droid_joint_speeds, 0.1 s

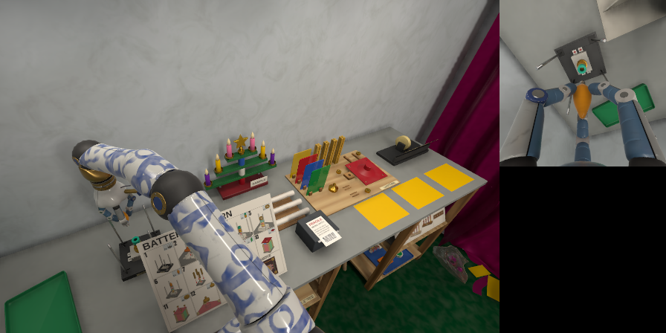R joints -14 61 25 46 -22 77 -95, 635 252 229, -1 0 -100, -61 79 0, 22, tips 0 -19 146, 16 9 146, -17 10 146. Torso joints 581. Base. Camera 16 113 858, 68 -34 -65, -45 -89 0

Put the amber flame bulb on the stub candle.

[0.01, 0.05, -0.01, 0.06, -0.01, -0.11, 0.01, 0.95, 0.000, 0.000, 0.000, 0.000, 0.000, 0.000, 0.000, 0.000, 0.000, 0.000, 0.000, 0.000, 0.00]
